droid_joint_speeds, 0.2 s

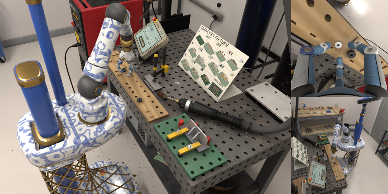R joints -27 36 22 106 -18 42 -41, 383 314 59, -2 0 -100, -16 99 0, 50, tips 0 -33 147, 29 16 146, -28 17 147. Torso joints 570. Base. Camera -161 -922 1031, 36 66 -66, 88 -47 0

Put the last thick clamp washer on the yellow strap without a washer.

[-0.02, 0.02, -0.01, 0.01, -0.01, -0.04, 0.02, 0.65, 0.000, 0.000, 0.000, 0.000, 0.000, 0.000, 0.000, 0.000, 0.000, 0.000, 0.000, 0.000, 0.00]
